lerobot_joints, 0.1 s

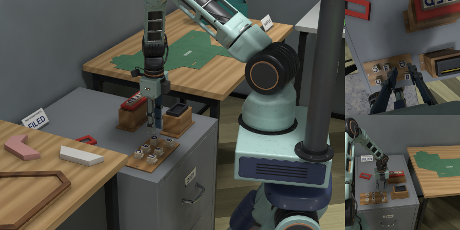R joints 20 54 -28 102 42 35 -61, 395 -328 787, 0 0 -100, -24 -97 0, 35. Torso joints 378. Base. Camera 40 1317 1694, 16 -87 -46, -98 -18 0
{"j1.pos": 20.1, "j2.pos": 54.0, "j3.pos": -28.4, "j4.pos": 102.4, "j5.pos": 42.3, "j6.pos": 34.8, "j7.pos": -60.6, "grip.pos": 25, "t1.pos": 378.1, "forward.pos": 0.0, "left.pos": 0.0, "turn_left.pos": 0.0}

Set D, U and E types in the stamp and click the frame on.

{"j1.pos": 21.4, "j2.pos": 56.2, "j3.pos": -26.7, "j4.pos": 101.8, "j5.pos": 43.4, "j6.pos": 32.9, "j7.pos": -61.1, "grip.pos": 25, "t1.pos": 378.0, "forward.pos": -0.2, "left.pos": 0.1, "turn_left.pos": 0.0}
